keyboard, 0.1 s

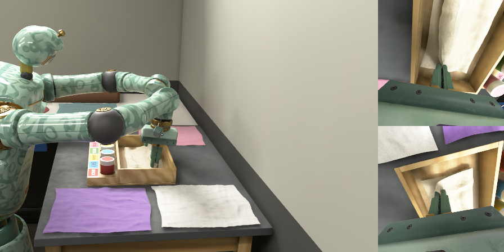R -79 542 1336, -11 99 -2, -98 -12 -18, 2. L -116 541 1527, -12 99 -3, -98 -13 -18, 2. Base. Camera 585, 2 29 96, 100 -6 0

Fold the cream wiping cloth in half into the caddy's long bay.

R> d1 f2 x1 L> d1 f2 x2
